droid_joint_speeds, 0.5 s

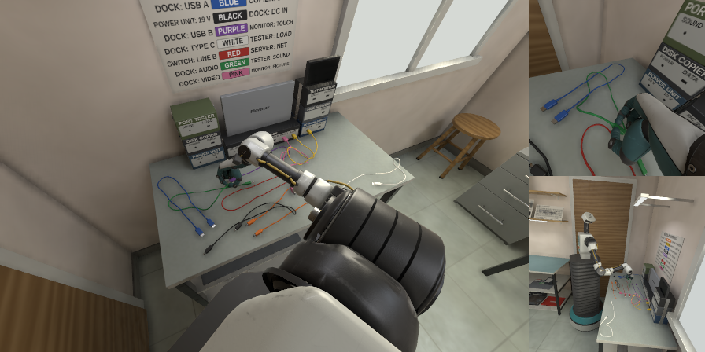R joints 4 40 99 63 -69 0, 442 -338 861, -15 36 -92, 97 21 -8, 0, tips 18 35 106, 19 56 108, 7 45 63, -10 43 56, -22 42 51. Torso joints 396. Base. Head -50 50. Camera 46 -64 1493, 40 -49 -77, -77 -64 1

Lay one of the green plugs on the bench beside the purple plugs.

[0.30, -0.09, -0.39, 0.41, -0.24, -0.56, 1.00, 0.000, 0.000, 0.000, 0.000, 0.000, 0.000, 0.000, 0.000, 0.000, 0.000, 0.000, 0.000, 0.000, 0.000, 0.000, 0.000, 0.000, 0.000, 0.000, 0.00, 0.00]
